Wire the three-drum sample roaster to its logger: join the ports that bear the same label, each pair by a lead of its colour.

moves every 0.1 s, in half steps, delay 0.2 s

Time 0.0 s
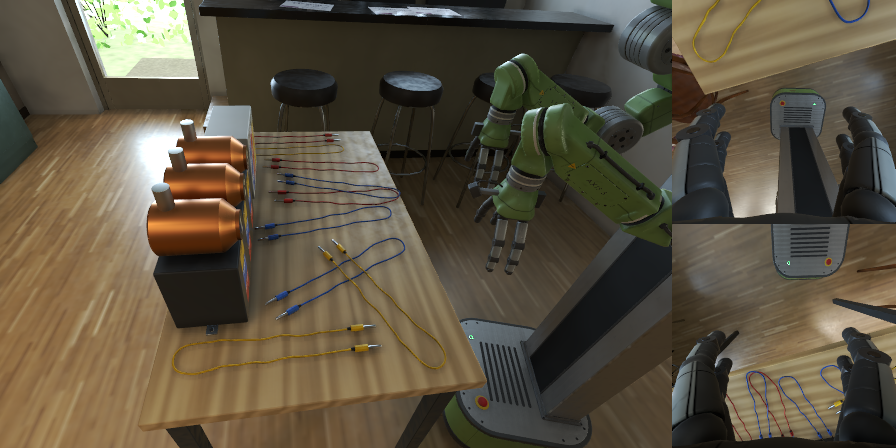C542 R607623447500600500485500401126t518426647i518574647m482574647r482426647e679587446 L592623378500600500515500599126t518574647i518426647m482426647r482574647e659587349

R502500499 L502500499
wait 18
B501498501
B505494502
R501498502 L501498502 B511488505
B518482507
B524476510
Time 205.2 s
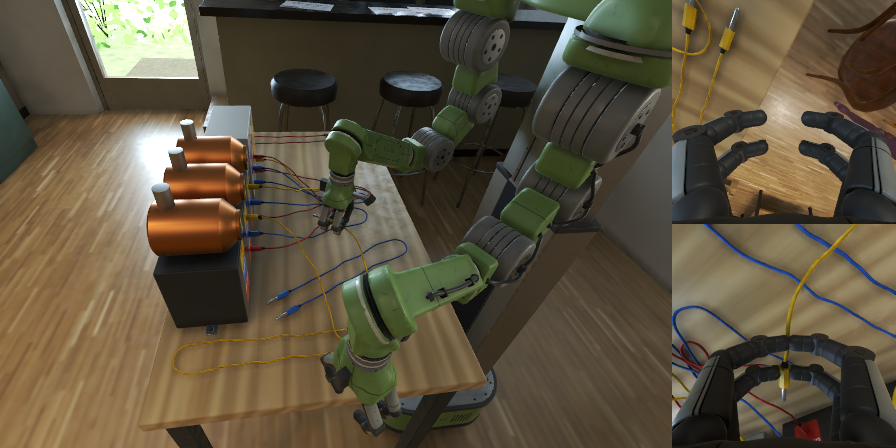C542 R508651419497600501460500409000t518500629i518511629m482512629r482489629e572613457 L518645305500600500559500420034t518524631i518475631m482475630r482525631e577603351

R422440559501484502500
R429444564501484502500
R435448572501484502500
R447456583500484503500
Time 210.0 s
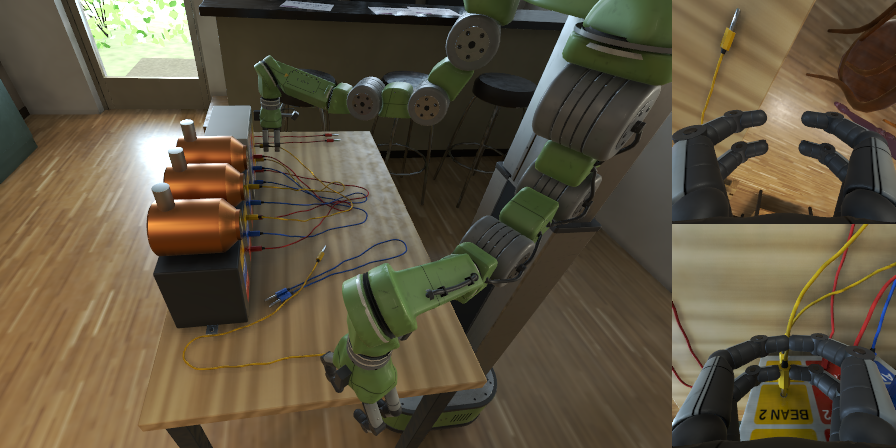C542 R455650512496600499516500401000t518500629i518511629m482511629r482489629e529591485 L518644305500600500559500420034t518525631i518475631m482475630r482525631e577603351

R487496498
R485494497500498503500
R482496497500498503500
R479494497
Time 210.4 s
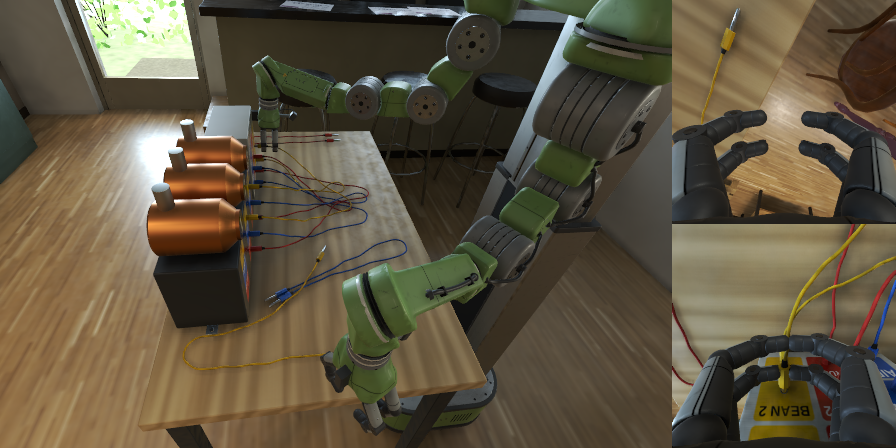C542 R453650512495600499516500401000t518500629i518511629m482511629r482489629e528591485 L518644305500600500559500420034t518525631i518475631m482475630r482525631e577603351

R478496496
R480496496
R483494496
R480494496
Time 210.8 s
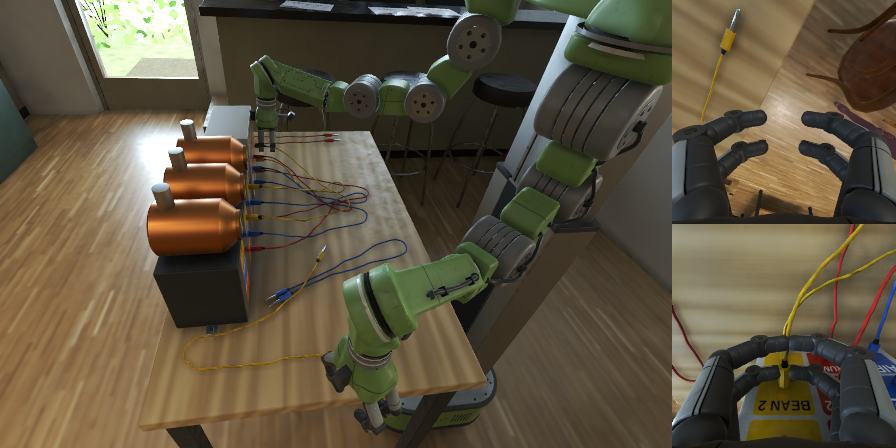C542 R450651511494600499517500401000t518500629i518511629m482511629r482489629e526590485 L518645305500600500559500420034t518524631i518475631m482475630r482525631e576603350

R476494494
R471494494
R469494495
hold
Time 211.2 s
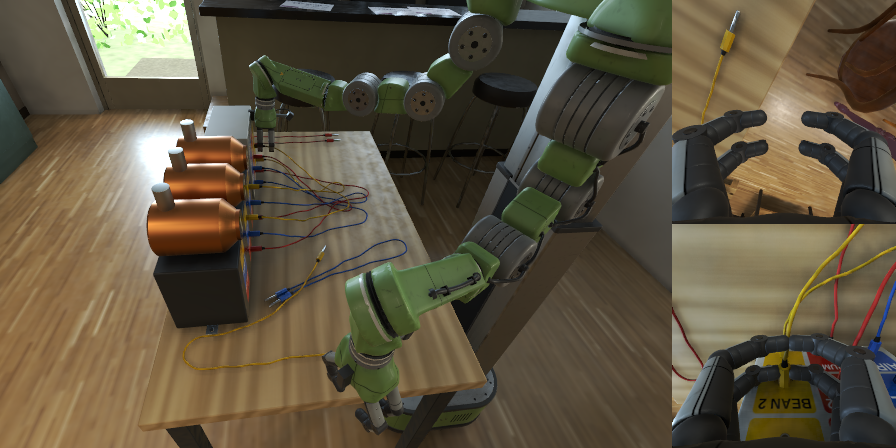C542 R450651511494600499517500401000t518500629i518511629m482511629r482489629e525589486 L519644305500600500559500420034t518524631i518475631m482475630r482525631e576603351

R472494495
hold
hold
hold
hold
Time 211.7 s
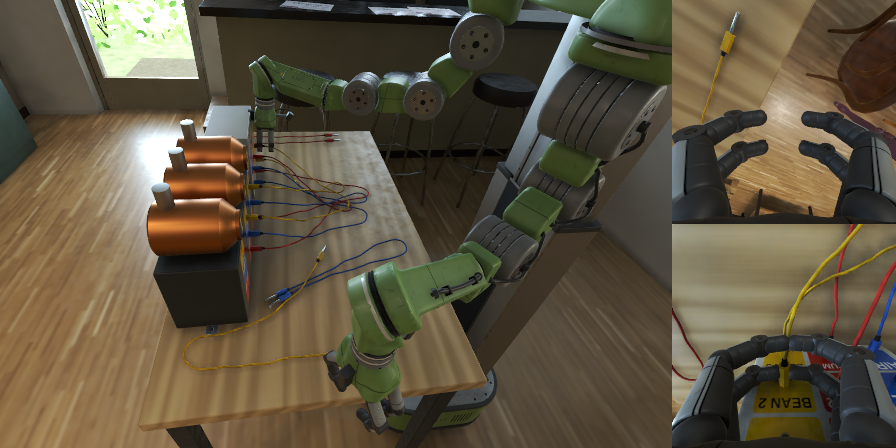C542 R450651511494600498516499401000t518500629i518511629m482511629r482489629e525589486 L519644305500600500559500420034t518524631i518475631m482475630r482525631e576603350

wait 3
R490494495
R506494498
R507496499r500531475
hold
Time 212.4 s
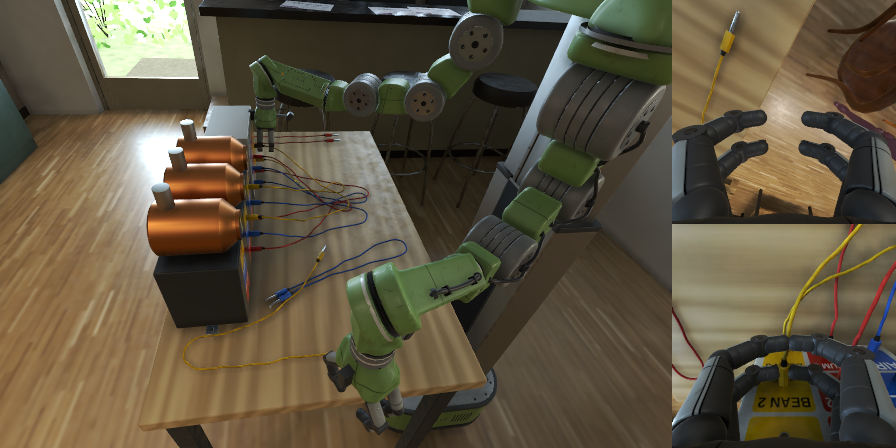C542 R450650511493600499517500401000t518500629i518511629m482511630r482488630e525590485 L519644305500600500560500420034t518525631i518475631m482475630r482525631e576603350

hold
hold
R502496496i500471477
R500496497t500509490i500479485m500478484r500522484
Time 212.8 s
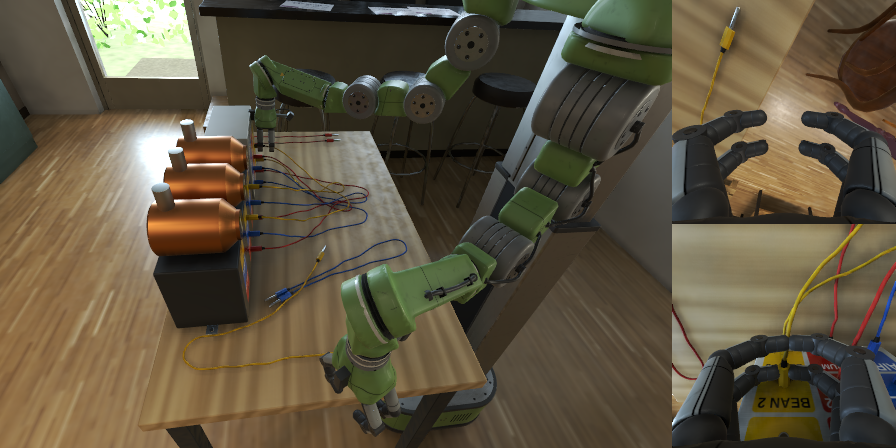C542 R450650511494600499517500401000t518500629i518511629m482511630r482488630e527591485 L518645305500600500560500420034t518525631i518475631m482475630r482525631e576603350

Rt500491499i500497497m500497496r500504496
R503496497t500478501i500511501m500512500r500489500
R510488499t500477502i500515502m500514501r500486501
R520478501t500482502m500516502r500486501
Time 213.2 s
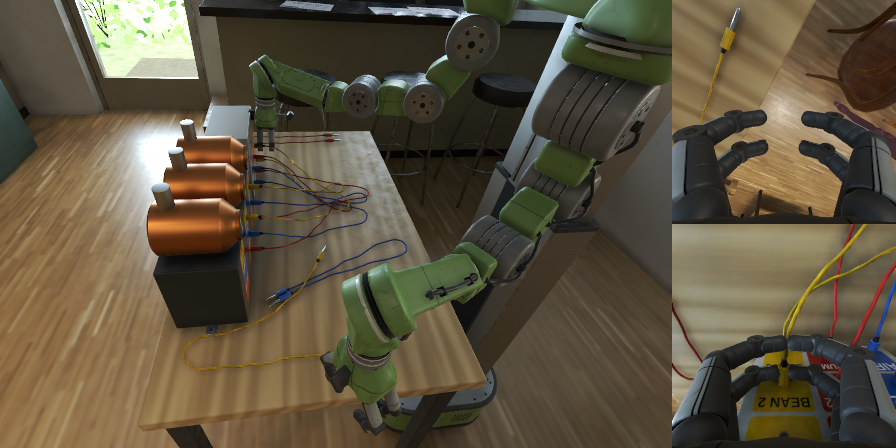C542 R450650511494600499517500401000t518494628i518510628m482512629r482487630e527590485 L518645305500600500560500420034t518525631i518475631m482475630r482525631e577603351

R534468505500502500500t500494500i500507501m500507501r500493501
R548464509500506500500m500502500r500498500
R554470514500520500500m500499500r500501500
R554482520500536500500t500501500
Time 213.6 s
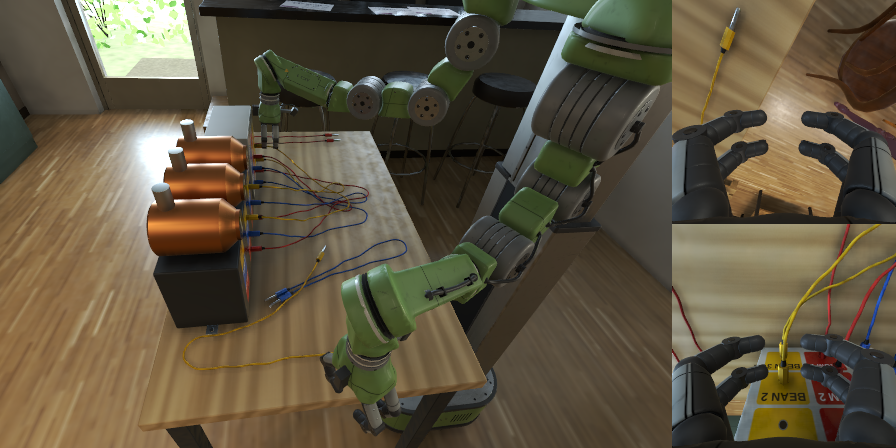C542 R456645512493600499515500401034t518474630i518525631m482526631r482474631e532591484 L518645305500600500559500420034t518524631i518475631m482475630r482525631e577603351

R549496526500554497500m500499500
R543504532500564497500
R539508533499570498500
R539510533499572498500
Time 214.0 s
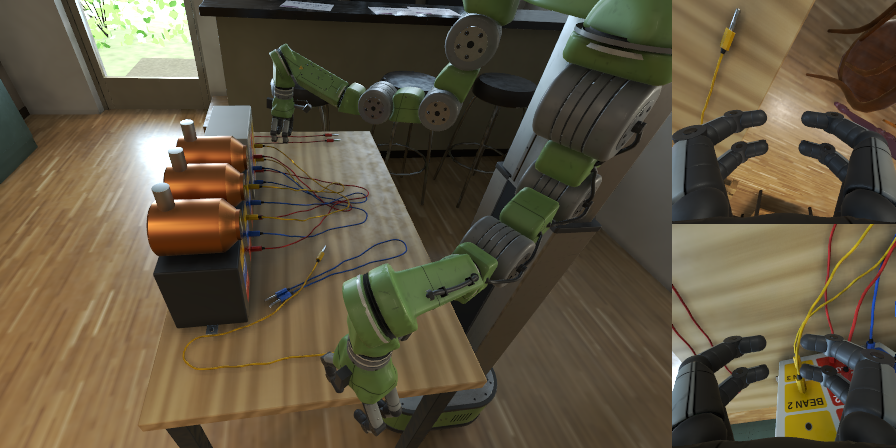C542 R465643516494600501487500401033t518475630i518524630m482525630r482475630e538594484 L518645305500600500560500420034t518525631i518475631m482475630r482525631e577603351

R537512534499570498500
R534512534499570498500
R534510534499570498500
R533510535502570499500
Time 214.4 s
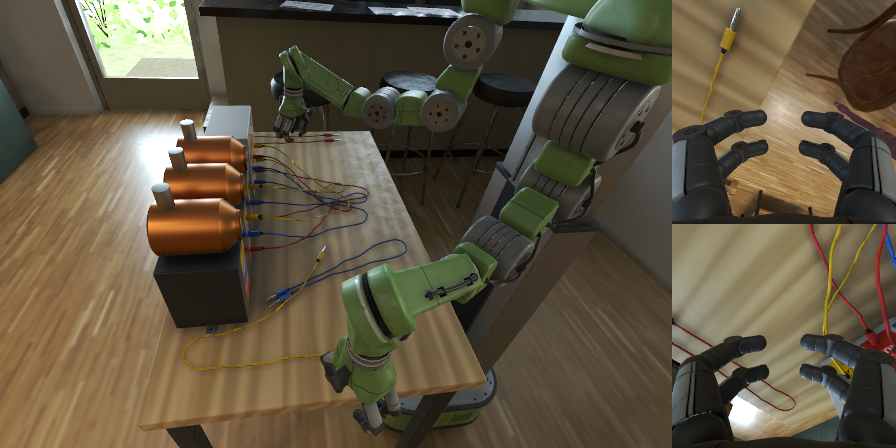C542 R472645523495600503441500420033t518475630i518524630m482525630r482475630e542598486 L518645305500600500559500420034t518525631i518475631m482475630r482525631e577603351

R531510536502570499500
R531512536500570500500
R531510539500570500500
R530510540500570500500
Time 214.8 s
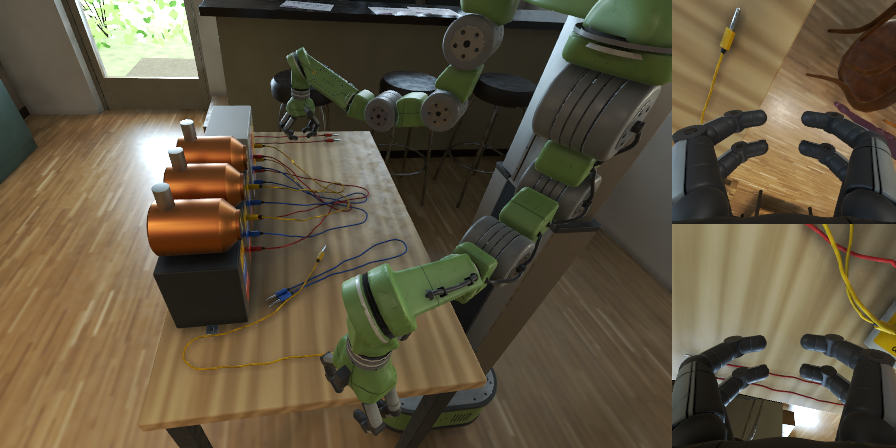C542 R479647531498600505409500459033t518475630i518524630m482525630r482475630e544601488 L518645305500600500559500420034t518525631i518475631m482475630r482525631e577603351

R531510542500570500500
R531510542498570501500
R531510545498572501500
R529510546500570500500
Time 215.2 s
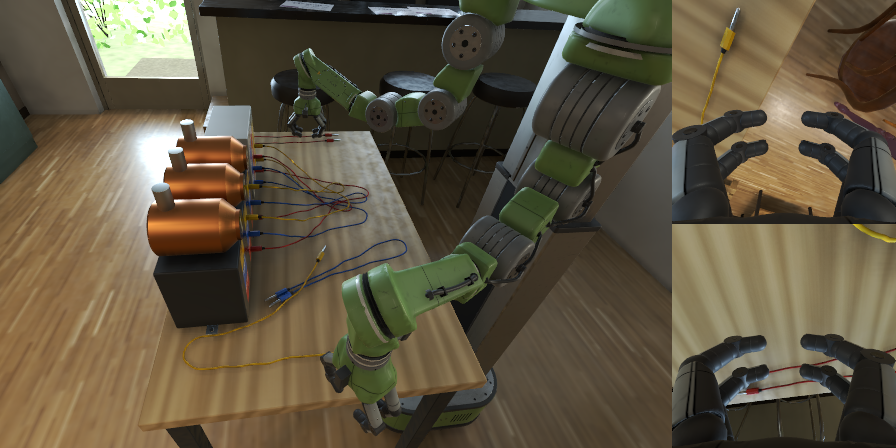C542 R486650541501600504401500514033t518475630i518524630m482525630r482475630e546604492 L518645305500600500559500420034t518524631i518475631m482475630r482525631e577603351

R529510546500570500500
R532510546500570500500
R533510548500570500500
R533510548500570500500
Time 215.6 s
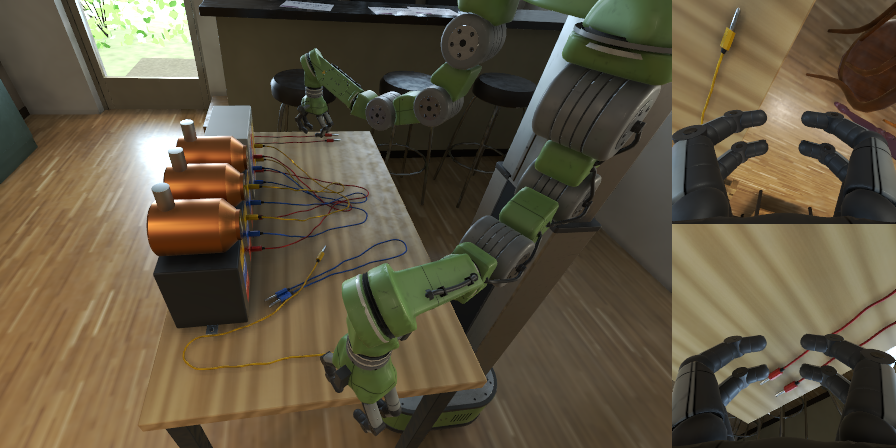C542 R492653550502600503421500561033t518475630i518524630m482525630r482475630e546605498 L518645305500600500559500420034t518524631i518475631m482475630r482525631e577603351

R532514546500566500500
R529520543501558502500
R520526530501540502500
R513526515501522502500
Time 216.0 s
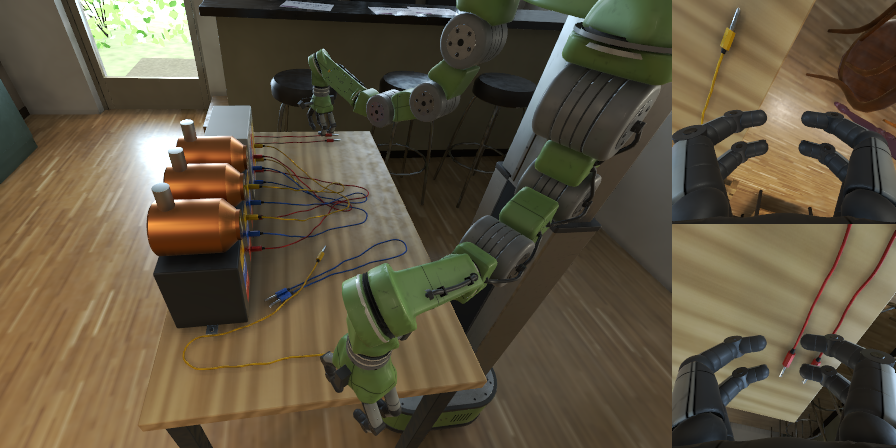C542 R497655559504600501452501588033t518475630i518524630m482525630r482475630e547605502 L518645305500600500559500420034t518525631i518475631m482475630r482525631e577603351

R507518505500510500500
R503510500
R502504499
hold
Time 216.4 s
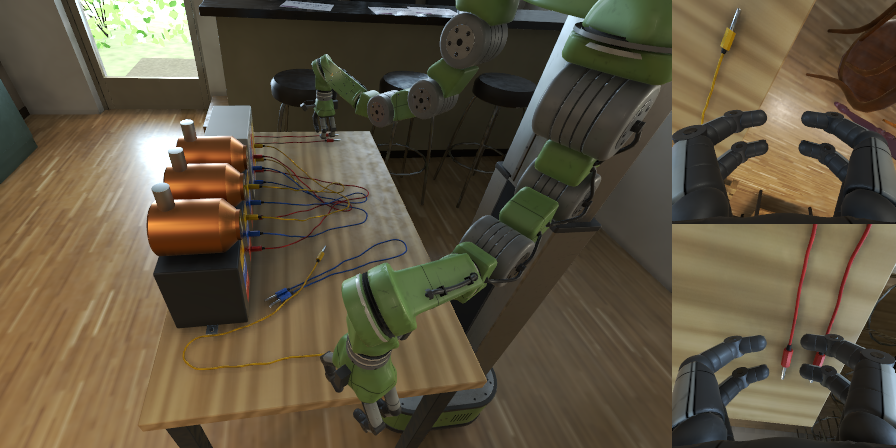C542 R499660562503600500467501594033t518475630i518524630m482525630r482475630e548606504 L518645305500600500559500420034t518524631i518475631m482475630r482525631e577603351

hold
hold
R502504499
R502514499503498500500
R502524499
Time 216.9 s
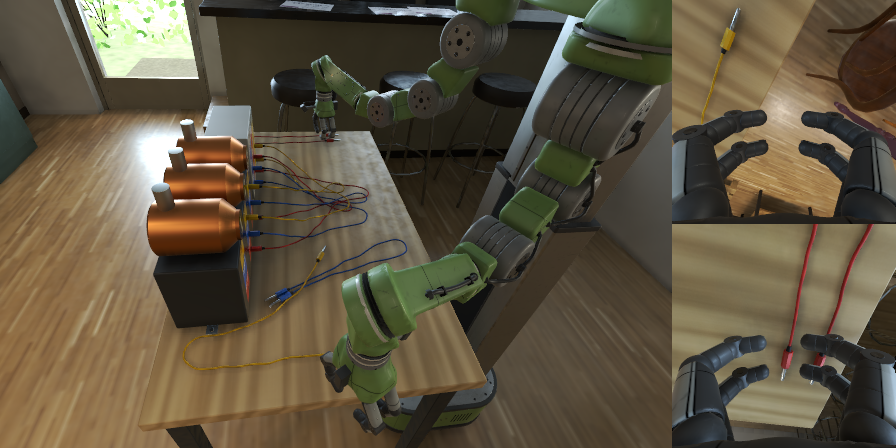C542 R499661562503600501467501594033t518475630i518524630m482525630r482475630e548606504 L518645305500600500559500420034t518525631i518475631m482475630r482525631e577603351

R502530499
R503530500
R503528500
R503520500
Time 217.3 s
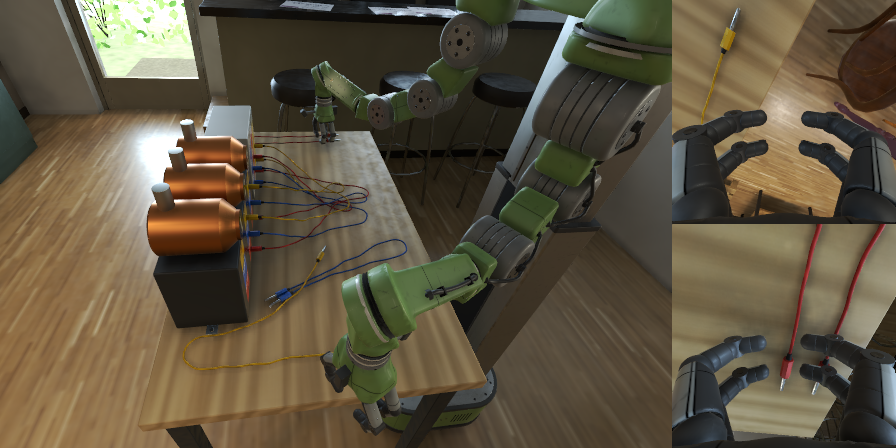C542 R499667562504600502466500594033t518475630i518524630m482525630r482475630e548608504 L518645305500600500559500420034t518525631i518475631m482475630r482525631e577603351

R502510499
hold
hold
hold
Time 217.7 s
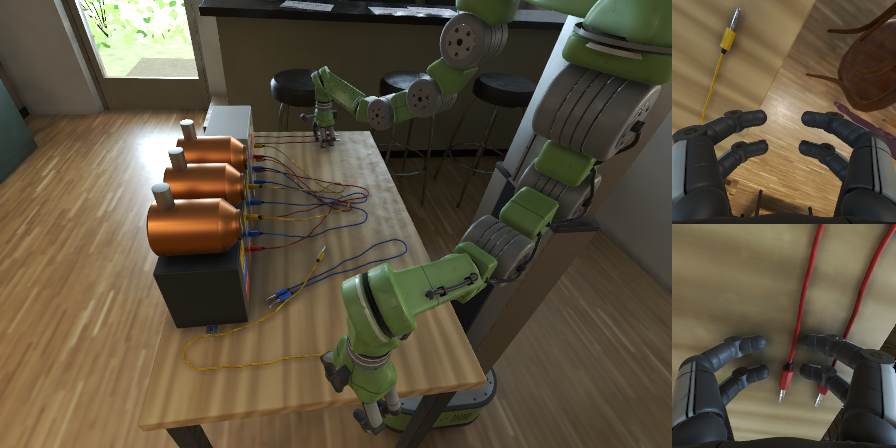C542 R499670563503600502466500594033t518475630i518524630m482525630r482475630e548608504 L518645305500600500559500420034t518525631i518475631m482475630r482525631e577603351

Rt500500501i500500501
R503502497t500504501i500496501m500495500r500505500
R503504497
R503506497t500504500i500495500m500495500r500505500
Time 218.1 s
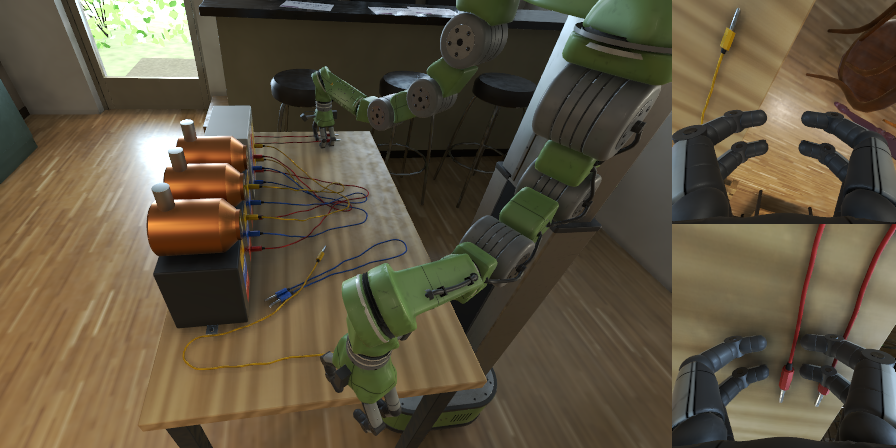C542 R499670563503600502466499594033t518476630i518524630m482525630r482475630e549608504 L518645305500600500559500420034t518525631i518475631m482475630r482525631e577603351

Ri500495500m500495500r500505500
Rt500502500i500495500m500495500r500505500
Rt500502501m500495500r500505500
Rt500503501i500496501m500495500r500505500
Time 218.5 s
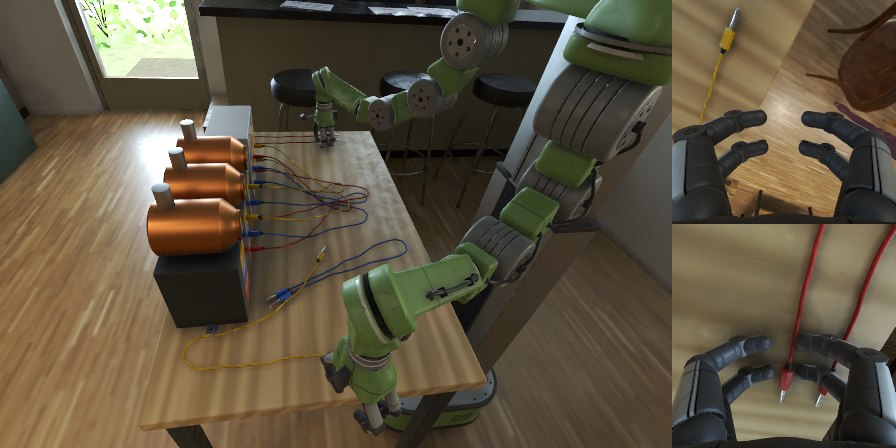C542 R499670562503600502466499594023t518480630i518519630m482518630r482481630e549609504 L518645305500600500559500420034t518525631i518475631m482475630r482525631e577603351

Rt500503501i500496501m500495500r500505500
Rt500503501i500496501m500495500r500505500
Rt500504501i500496501m500500499r500499500
Rt500504501i500495501m500501500r500499500
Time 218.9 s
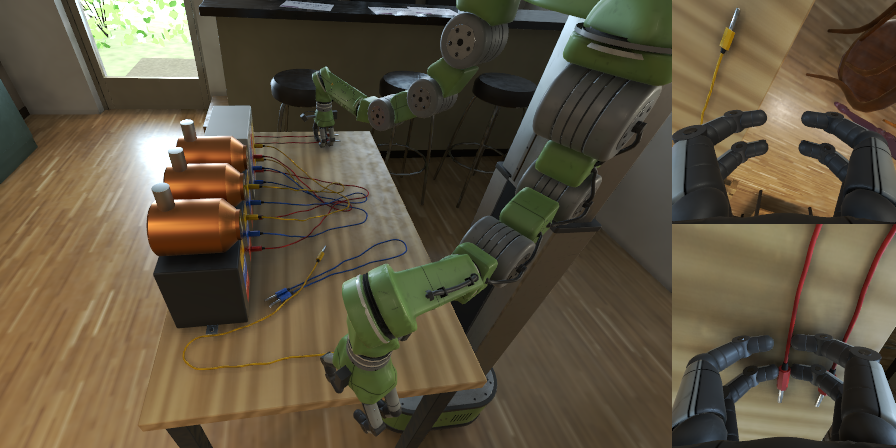C542 R499670562503600502466499594014t518484630i518514630m482513631r482486631e549609504 L518645305500600500559500420034t518524631i518475631m482475630r482525631e577603351

Rt500504500i500495500
Rt500504500i500495500
Rt500504500i500495500
Ri500496501
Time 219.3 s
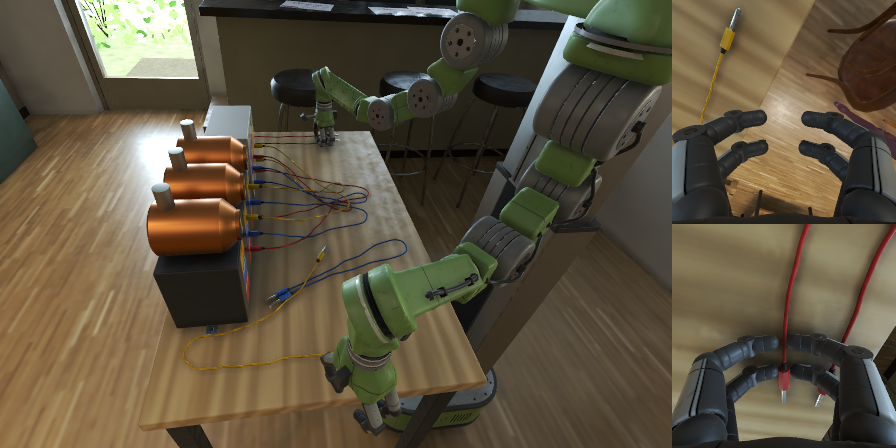C542 R499670562503600502466499594004t518488630i518509630m482514631r482485631e549609504 L518645305500600500559500420034t518524631i518475631m482475630r482525631e577603351

Rt500503501i500496501
Rt500503501i500495501
Rt500504500i500495500
Rt500500499i500499499m500499499r500501499
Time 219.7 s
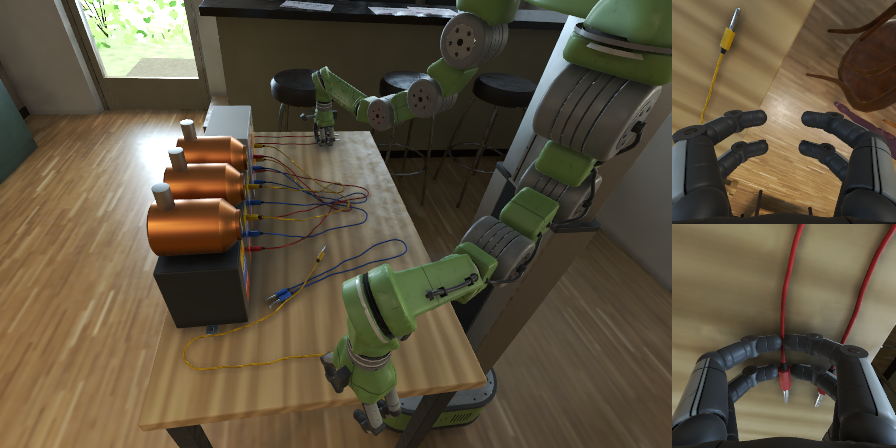C542 R499670563503600502466499594000t518491631i518507631m482514631r482485631e549609504 L518645305500600500559500420034t518525631i518475631m482475630r482525631e577603351

Rt500509494i500485490m500485492r500515492
Rt500516487i500475479m500474481r500526481
Rt500521483i500469472m500469475r500531475
Rt500520484m500471476
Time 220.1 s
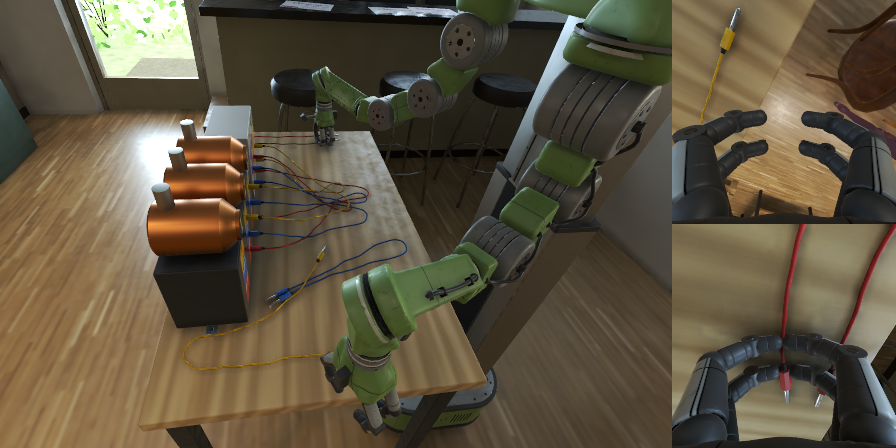C542 R499670563503600502466499594000t518492630i518506630m482511629r482488629e549609504 L518645305500600500559500420034t518525631i518475631m482475630r482525631e577603350

Ri500470474m500471477r500529477
Rt501518486
hold
hold
Rt500519485
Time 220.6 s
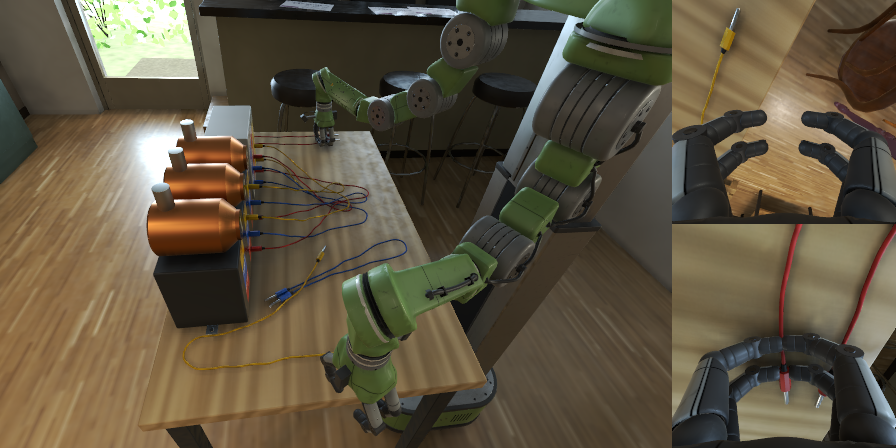C542 R499670562503600502466499594000t518493629i518504629m482511629r482489629e549609504 L518645305500600500559500420034t518524631i518475631m482475630r482525631e577603351

hold
hold
R502492499
R503478497
R498460491500492500500t499520484r500530477
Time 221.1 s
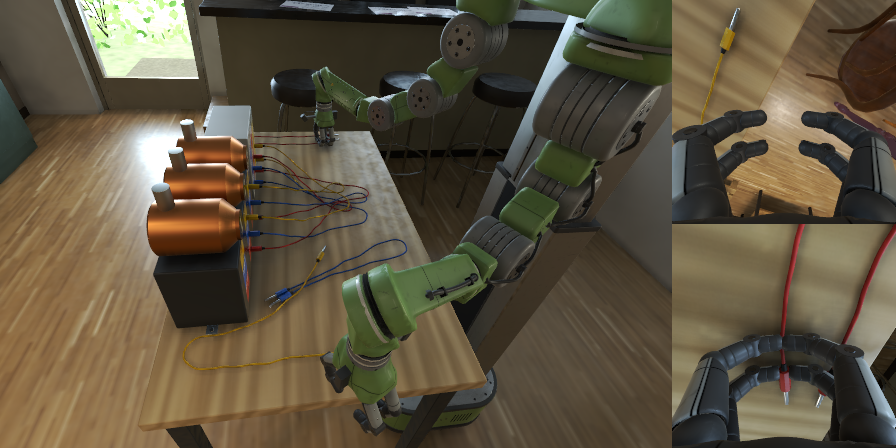C542 R500670562503600502466500594000t519493630i518504630m482511629r482489629e549609504 L518645305500600500559500420034t518525631i518475631m482475630r482525631e577603351

R493450480500480500500
R489452462500462500500i500470473m500470477
R484460448500448500500i500470472
R480468440500438500500
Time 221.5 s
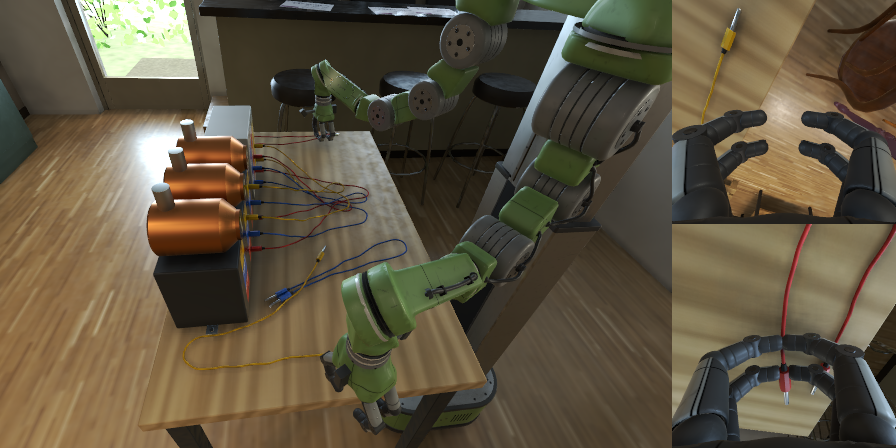C542 R498662558503600502453499588000t518493630i518505630m482511629r482489629e549608501 L518644305500600500559500420034t518524631i518475631m482475630r482525631e577603351

R479474439499434498500
R480478438499434498500
R482480439497434500500
R482480442497434500500
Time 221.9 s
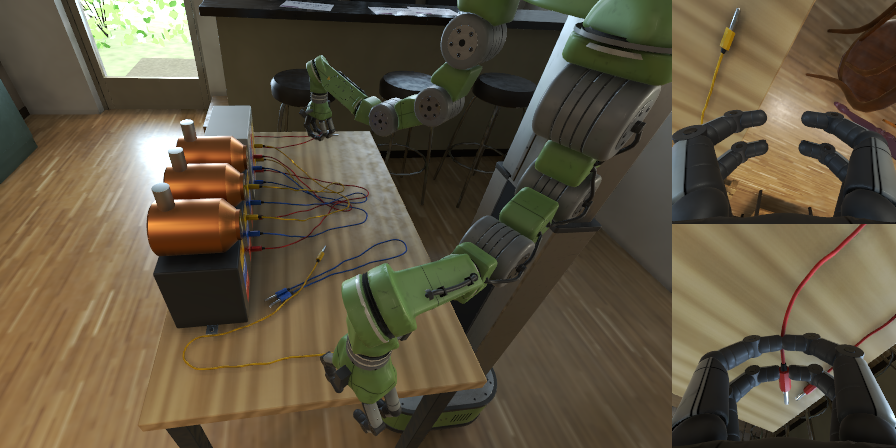C542 R494657548502600503422499563000t518493630i518504630m482511629r482489629e549609496 L518645305500600500559500420034t518525631i518475631m482475630r482525631e577603351

R483478443500434500500
R483478443500434500500
R483480443499434498500
R481480445499434498500
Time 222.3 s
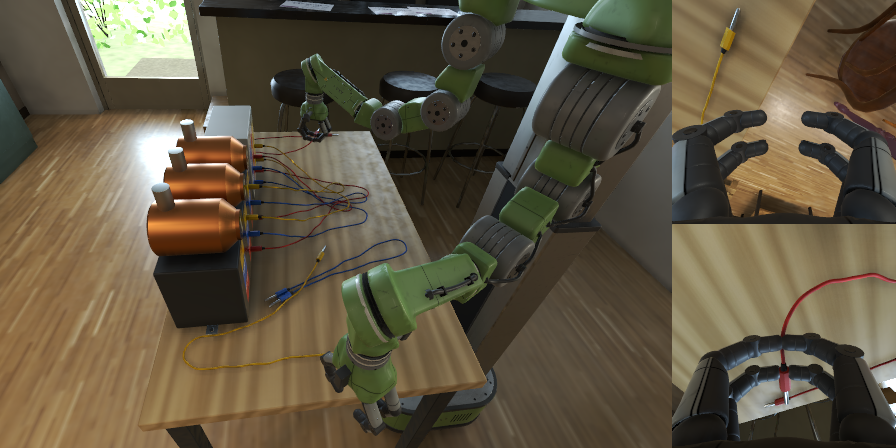C542 R490652536500600504402499521000t518493630i518505630m482511629r482489629e550609490 L518645305500600500559500420034t518525631i518475631m482475630r482525631e577603351

R484480448500434500500
R484478451498434501500
R484478451497434500500
R481478450499434498500
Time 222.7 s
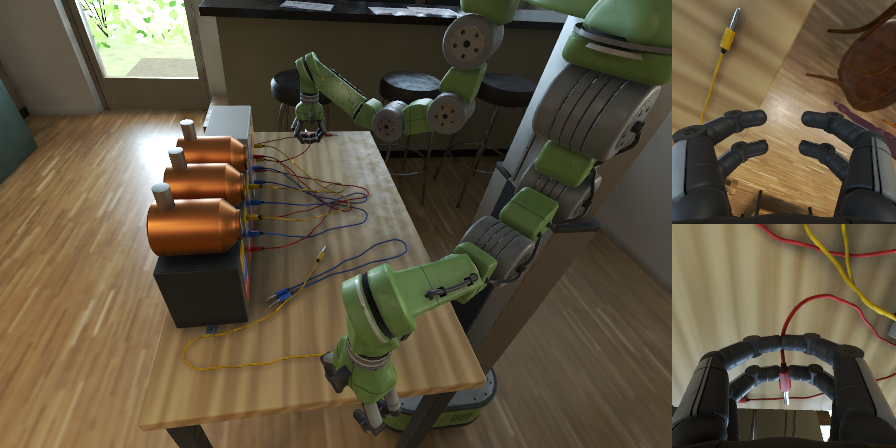C542 R486649524499600504404500473000t518493630i518505630m482511629r482489629e550607485 L518645305500600500559500420034t518525631i518475631m482475630r482525631e577603351

R481480450500434500500
R481480453500434500500
R481478453500434500500e493474485 Le499502498
R479478455499434498500
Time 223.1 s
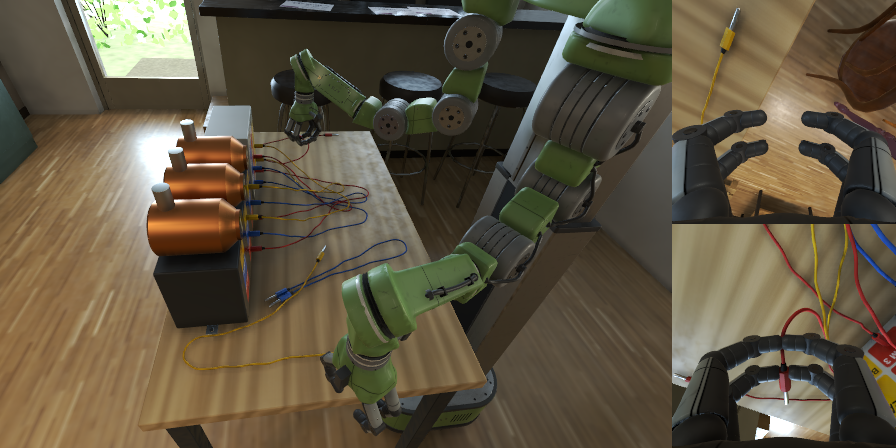C542 R481644513498600503431500428000t518493630i518504630m482511629r482489629e549603480 L518645305500600500559500420034t518525631i518475631m482475630r482525631e577603351

R479480455497434500500
R476480457498436501500
R472480455500436500500
R465482459500440500500
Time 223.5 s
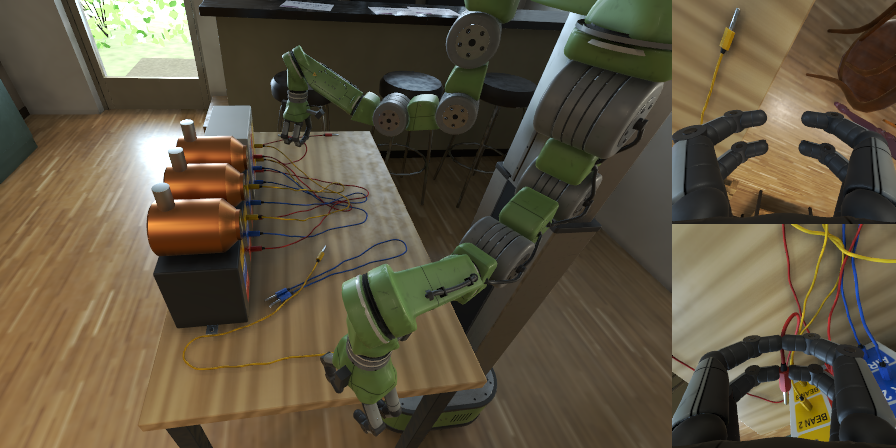C542 R476640504498600501471500404000t518493630i518504630m482511629r482489629e547598477 L518645305500600500559500420034t518524631i518475631m482475630r482525631e577604351

R460486463500448500500
R461494473498466501500t500520483
R466500485498484501500
R478502496
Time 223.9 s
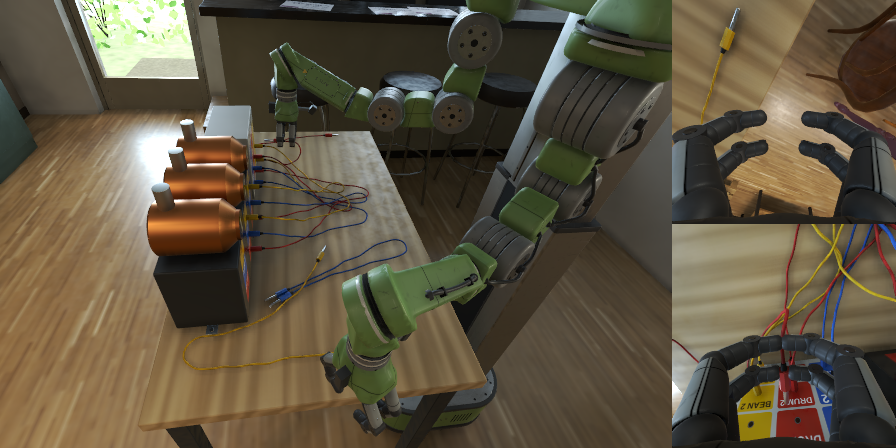C542 R468637496498600500507500400000t518493630i518504630m482511629r482489629e542594476 L518645305500600500559500420034t518525631i518475631m482475630r482525631e577604351

R489500499
R497498500501500502500
hold
R503498500
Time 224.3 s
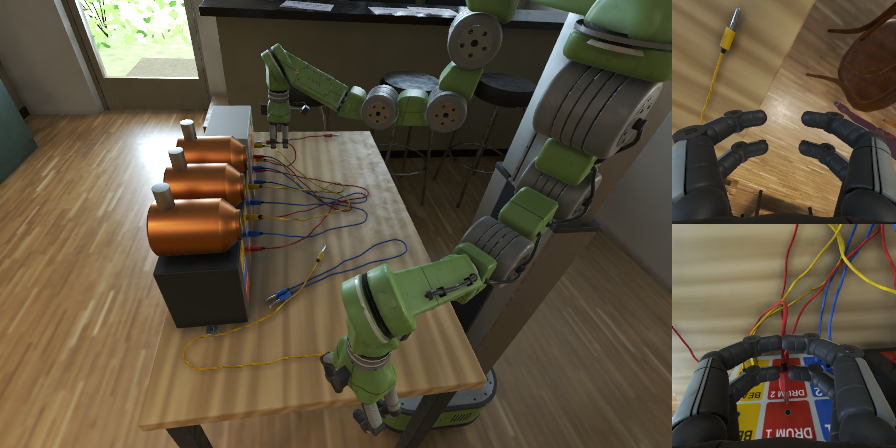C542 R465638495498600500509500400000t518493630i518504630m482511629r482489629e539594476 L518645305500600500559500420034t518525631i518475631m482475630r482525631e577604351

hold
R503500500
hold
hold
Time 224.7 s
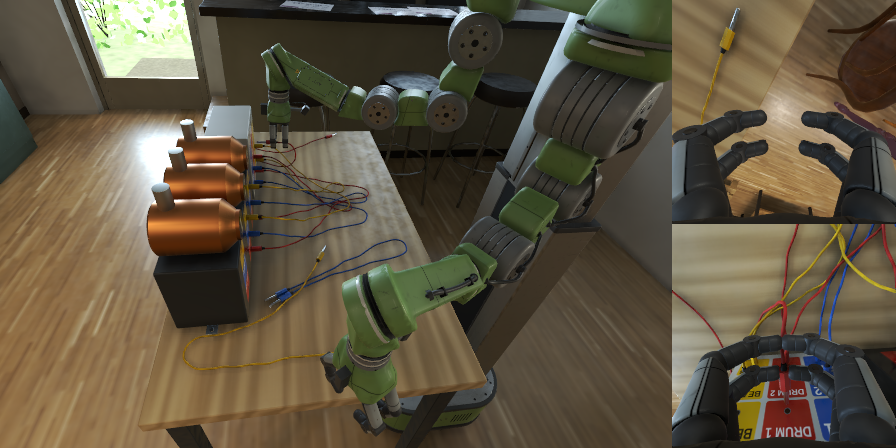C542 R465638495497600500509500400000t518493630i518504630m482511629r482489629e539594476 L518645305500600500559500420034t518525631i518475631m482475630r482525631e577604351

R504500502
hold
hold
hold
R499498498
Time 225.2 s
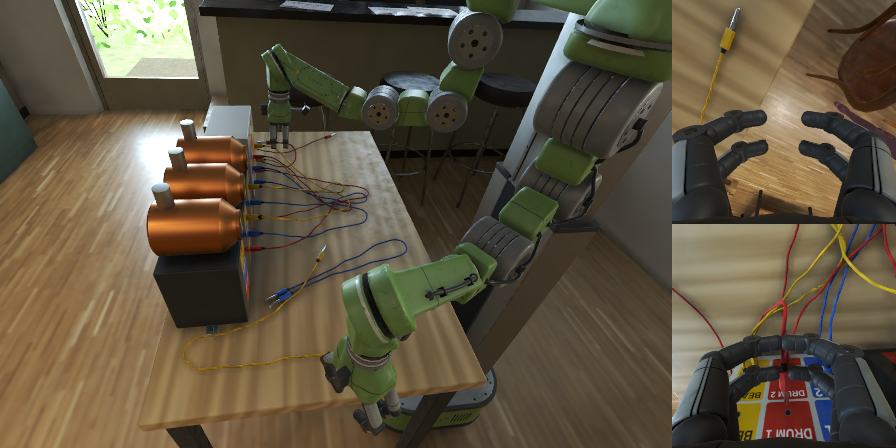C542 R465638495497600500509500400000t518493630i518504630m482511629r482489629e539594476 L518645305500600500559500420034t518525631i518475631m482475630r482525631e577604351

R494496500
R492494499500498500500
R490494501
R490494501
R492496499
